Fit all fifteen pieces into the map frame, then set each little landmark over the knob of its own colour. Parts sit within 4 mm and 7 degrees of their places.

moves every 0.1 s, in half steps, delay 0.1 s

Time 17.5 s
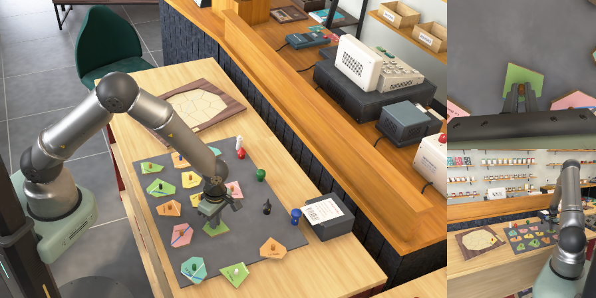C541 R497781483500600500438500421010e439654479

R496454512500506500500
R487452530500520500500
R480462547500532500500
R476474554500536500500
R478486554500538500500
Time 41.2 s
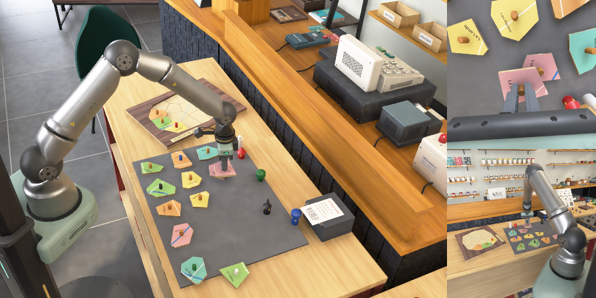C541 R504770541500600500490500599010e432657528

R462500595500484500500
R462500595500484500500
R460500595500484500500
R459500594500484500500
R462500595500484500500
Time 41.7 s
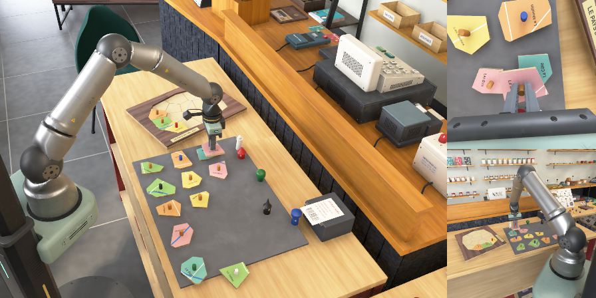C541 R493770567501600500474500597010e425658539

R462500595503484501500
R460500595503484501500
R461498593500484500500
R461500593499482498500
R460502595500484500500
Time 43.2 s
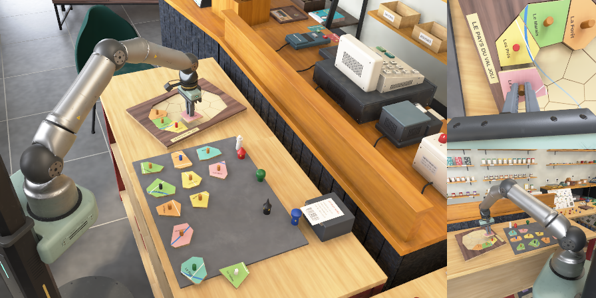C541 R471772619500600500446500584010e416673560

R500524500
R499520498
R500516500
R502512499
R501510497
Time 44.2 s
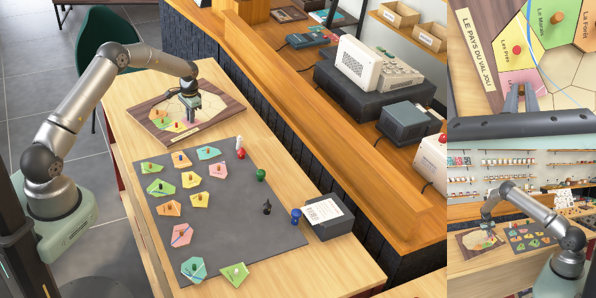C541 R471780619500600500446500584010e417677561

hold
hold
R500500500500500500520
hold
hold
hold
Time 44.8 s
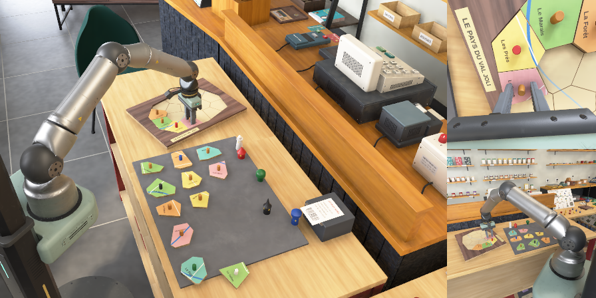C541 R471780619500600500446500584030e417677561

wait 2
R500476494e491486497
R501454483
R504450450
R508460417500498500500
R510472398
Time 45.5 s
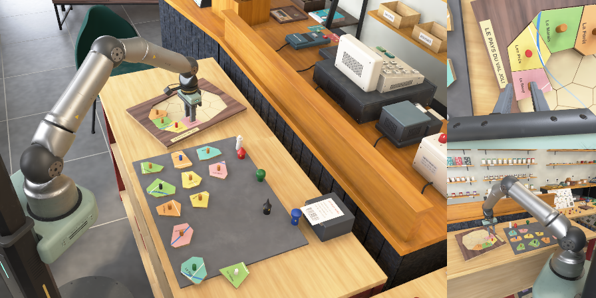C541 R472772611501600500446500584030e415670558

R508484392
R510494389
R508498390
R508498392
R510498391498498501500
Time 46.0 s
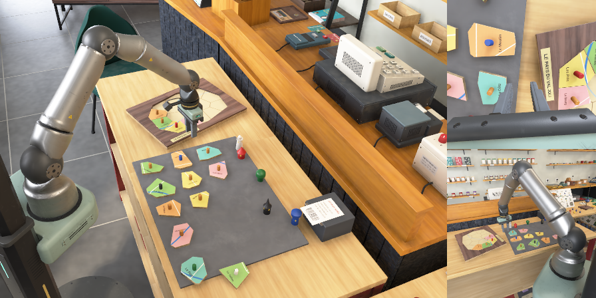C541 R474769581501600501445500584030e415654542

R510498391
R508500390
R508498390500498500500
R510498391
R510498391
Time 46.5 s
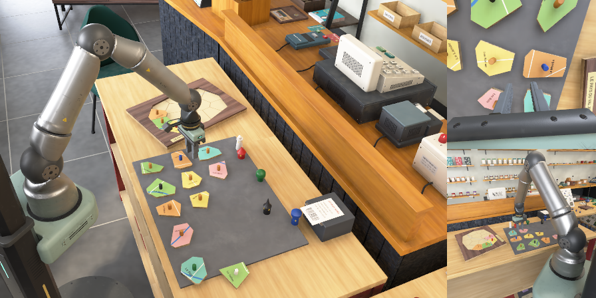C541 R477768550501600501444500583030e417646528

R508500392
R508498390
R510498389
R510498391500498500500
R508500392
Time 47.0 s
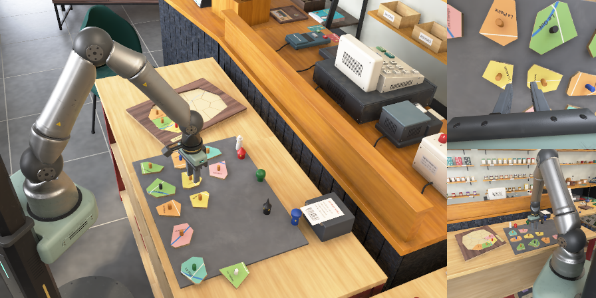C541 R479768519501600501443500582030e419642513

R508498392
R510498391498500501500
R510500391
R510500389
R510498389500498500500
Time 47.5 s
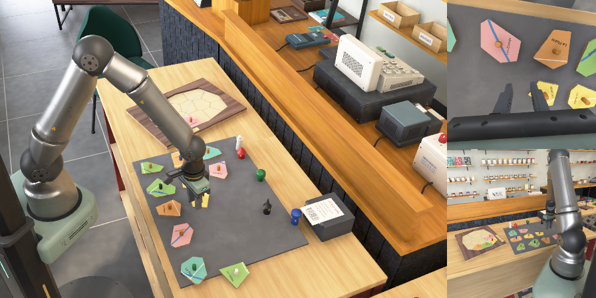C541 R482768489500600500443500582030e422641500

R508498392
R508500392
R510500391
R508504392
R507508401500498500500
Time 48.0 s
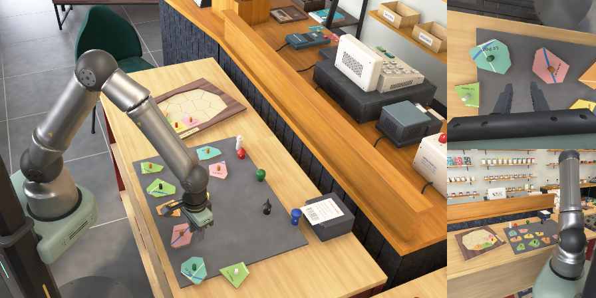C541 R484767459500600501442500581030e427643486

R507516426
R504520454
R502512480
R501504496
hold
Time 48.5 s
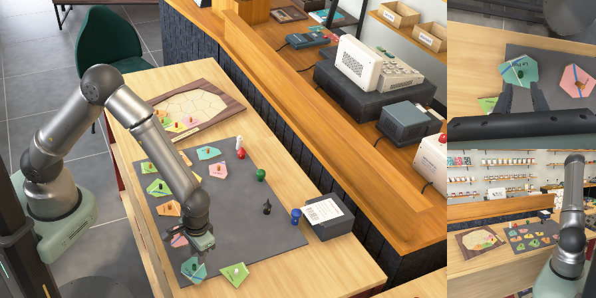C541 R485771444500600501441500581030e431647477

R500500500
R499502498
R495512497
R492526494
R491538492
R491542492
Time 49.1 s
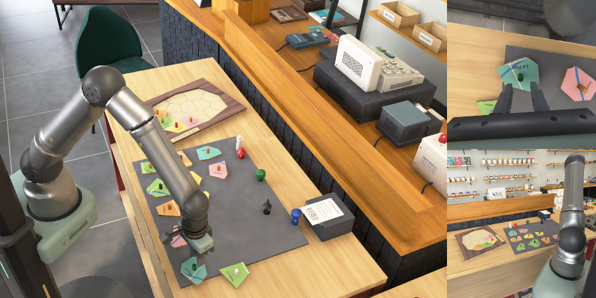C541 R484774443500600500441500581030e433649476

R492534494
R497520497
R498510501
hold
R500500500
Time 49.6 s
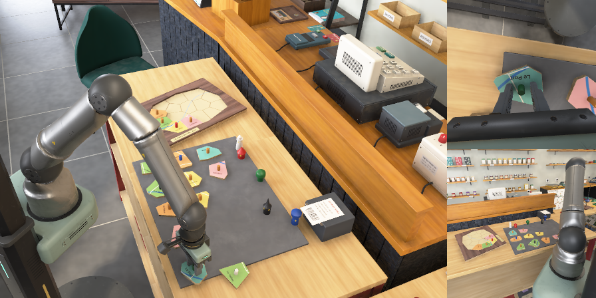C541 R483781442500600501441500581030e436652473

R502500499500498500470
hold
hold
hold
hold
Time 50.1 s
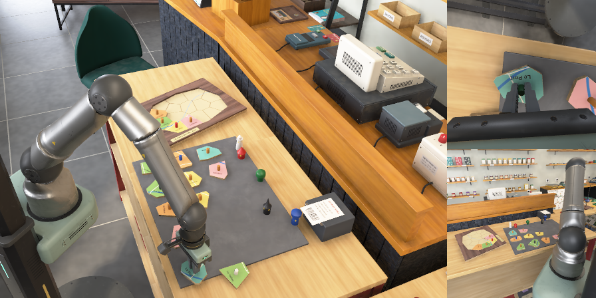C541 R483782442500600501440500580010e436652473

hold
R499476503e491488516
R497454511500498500500
R493448542500490500500
R490456573498482501500
R487470595498476501500
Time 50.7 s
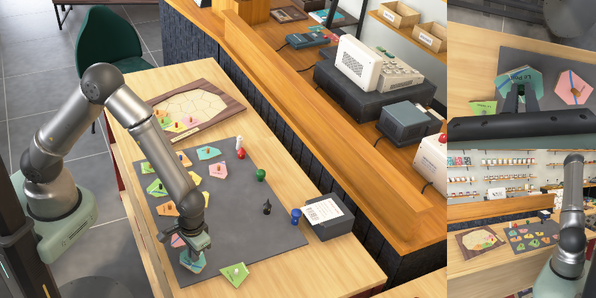C541 R482772448501600500436500577010e431647478

R485488602501474502500
R486498604503474501500
R486500604500474500500
R486498604500472500500
R486498604500472500500
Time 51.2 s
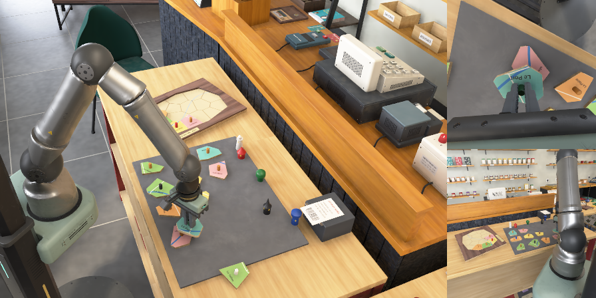C541 R478770477500600500419500559010e424641490

R486500604500474500500
R485498606503474501500
R486498604503474501500
R486500604500474500500
R484500604500474500500
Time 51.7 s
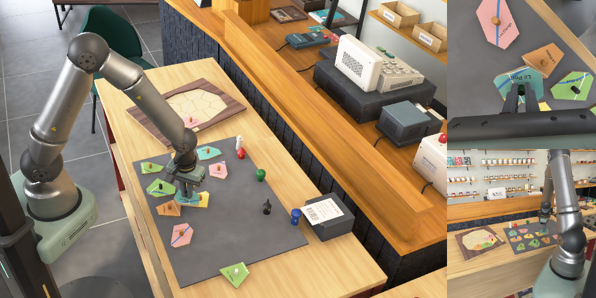C541 R474769506500600500407500536010e419639500

R486498604500474500500
R486498604502474499500
R486500604502472499500
R486500604500472500500
R486498604500474500500
